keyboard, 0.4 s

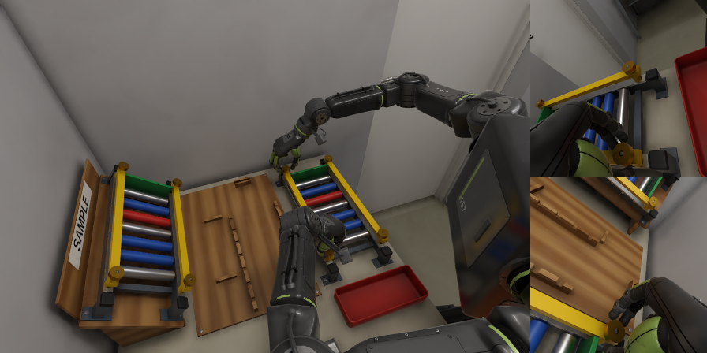R 28 686 743, 0 100 0, -99 1 -17, 28, tips 15 25 124, 24 68 125, 6 68 125, -10 41 60, -22 39 55. L 123 687 422, 0 100 0, -72 0 -70, 29, tips 15 -25 124, 24 -69 126, 6 -68 126, -10 -40 61, -22 -39 55. Base. Camera 782, -5 70 72, 100 6 0

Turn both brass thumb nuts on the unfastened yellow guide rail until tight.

R> a1 q26 x1 ring 0 -2 4 little 0 0 1 L> f1 s1 q27 x1 index 0 1 -1 ring 0 0 2 little 1 0 3
